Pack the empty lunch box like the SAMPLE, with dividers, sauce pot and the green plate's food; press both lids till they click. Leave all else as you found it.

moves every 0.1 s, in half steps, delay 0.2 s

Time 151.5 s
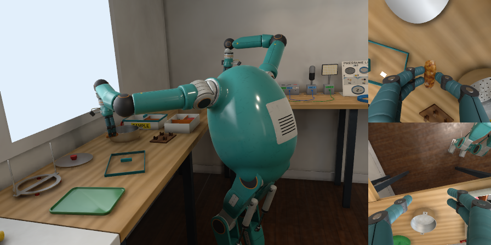C515 R565568743492600504457500410070t500456646i512543647m488543647e638513709 L403605612508600498465504594019t500518645i512483646m488483646e436561547

L580490598504528502500e487496565
L586490592504528502500e490494566
L591494586503526501500e493492566
L598498582503526501500e495494570
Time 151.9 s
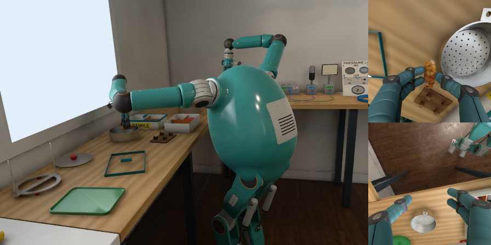C515 R565568743492600504457500410070t500456646i512543647m488543647e638512709 L419603635505600499487502599019t500518645i512483646m488483646e432560562

L602494577503526501500e498498575
L606498572501526502500e502492577
L606500565501526502500e508490578
L608502561503524501500e511500581
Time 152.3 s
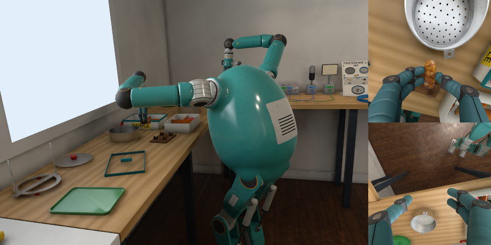C515 R566569743492600504457500410070t500456646i512543647m488543647e638512709 L441602652503600499507501600019t500518645i512483646m488483646e431559578

L613508558503524501500
L613510553501522502500
L613508553501522502500e532494591
L612512549501520502500e537482588
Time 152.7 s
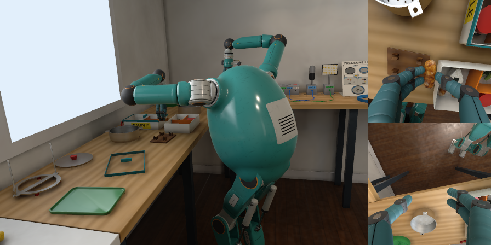C515 R565569743492600504457500410070t500456646i512543647m488543647e638513709 L466603665501600500526500597019t500518645i512483646m488483646e434559596

L605510544501518502500e541488583
L580510532500514500500
L552504521502508499500
L524502511
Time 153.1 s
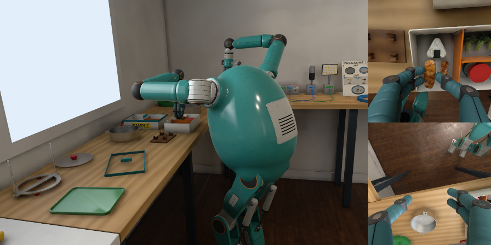C515 R566569743492600504457500410070t500456646i512543647m488543647e638512709 L489606675499600499540501592019t500518645i512483646m488483646e442557616

hold
hold
hold
L498520501500502500500
L497540499
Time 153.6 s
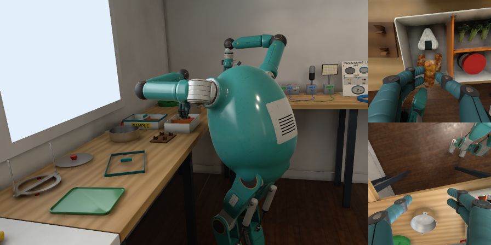C515 R565568743492600504457500410070t500456646i512543647m488543647e638513709 L494606677500600500542500591019t500518645i512483646m488483646e446557621

L497552499
L500550500
L500542500
L500528500t500497499i500502499
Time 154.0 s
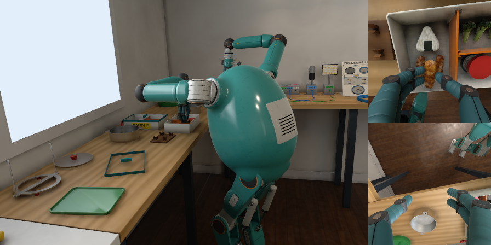C515 R565568743492600504457500410070t500456646i512543647m488543647e638513709 L494613678500600500543500590019t500518645i512483646m488483646e445561621

L500514500t500499500i500501500m500501500
Lt500501500i500499500m500499500
L500500500t500502500i500498500m500498500
Lm500498500
